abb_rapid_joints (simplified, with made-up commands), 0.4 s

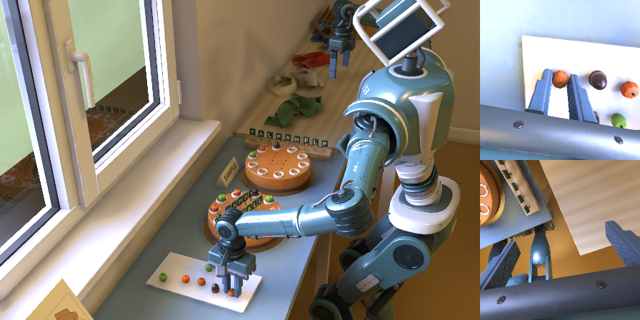R joints 117 75 -91 121 -70 107 -131, 338 -319 304, 0 0 -100, 0 -100 0, 110. L joints 97 105 -120 103 -97 67 -90, 263 555 27, 1 0 -100, 100 0 1, 21. Torso joints 377. Base. Camera -308 1497 1070, 43 -74 -51, -87 -50 -1
T_ROB_R: MoveAbsJ [117.1,74.9,-91.2,121.4,-70.4,107.3,-130.5], v10, fine, tool0;
T_ROB_R: g_MoveTo 110.0;
T_ROB_L: MoveAbsJ [96.6,105.2,-120.4,102.8,-97.5,66.8,-90.4], v10, fine, tool0;
T_ROB_L: g_MoveTo 20.8;
Set_torso [376.6];
Set_base [0.0,0.0,0.0];

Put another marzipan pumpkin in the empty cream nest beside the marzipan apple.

T_ROB_R: MoveAbsJ [117.4,74.7,-91.0,121.1,-70.0,107.7,-130.5], v10, fine, tool0;
T_ROB_L: MoveAbsJ [98.2,108.4,-110.9,107.4,-96.5,77.9,-89.8], v150, fine, tool0;
T_ROB_L: g_MoveTo 17.8;
Set_torso [373.3];
